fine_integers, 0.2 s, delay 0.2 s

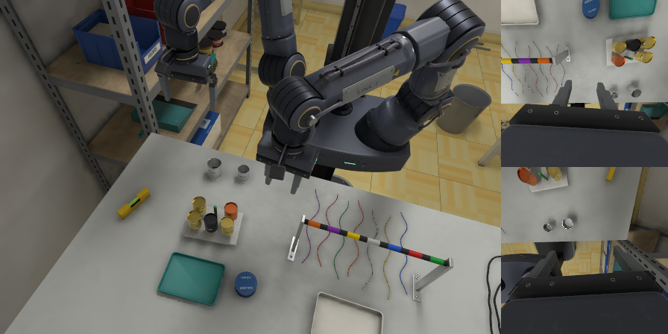R 289 -395 247, 0 0 -100, 0 -100 0, 110. L 453 -125 212, 0 0 -100, -16 -99 0, 48. Camera 864 -109 775, -61 -13 -78, -25 97 4
28937,-39521,24688,-31404,-22,27,11000,45289,-12523,21183,-31271,2534,16,4797

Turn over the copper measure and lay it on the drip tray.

28943,-39524,24679,-31406,-19,16,11000,46091,-20688,16695,-30981,5292,38,4796
